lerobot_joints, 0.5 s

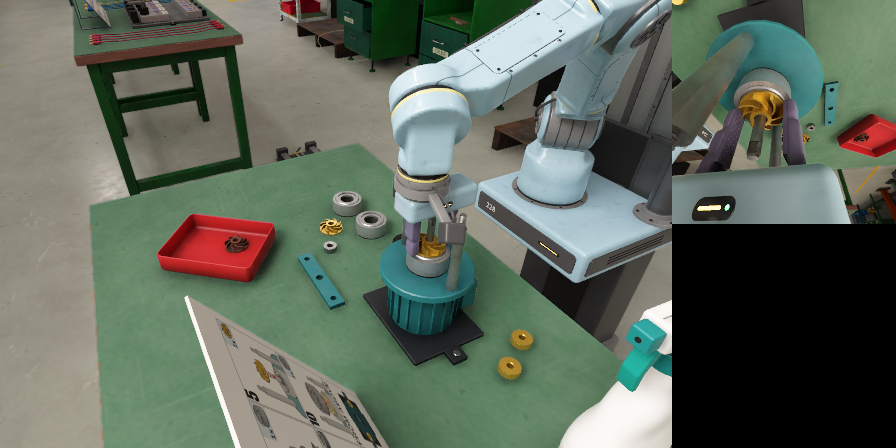R joints -46 43 -42 77 5 84 67, 600 225 975, -1 0 -100, 100 1 -1, 44. Torso joints 452. Camera 901 626 1364, -33 -74 -58, -90 43 -2
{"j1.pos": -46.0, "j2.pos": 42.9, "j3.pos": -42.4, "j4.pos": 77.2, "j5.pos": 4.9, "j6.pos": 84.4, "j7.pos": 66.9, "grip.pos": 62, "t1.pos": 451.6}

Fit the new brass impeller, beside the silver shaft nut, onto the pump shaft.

{"j1.pos": -46.0, "j2.pos": 42.9, "j3.pos": -42.4, "j4.pos": 77.4, "j5.pos": 5.1, "j6.pos": 84.1, "j7.pos": 66.9, "grip.pos": 82, "t1.pos": 451.3}
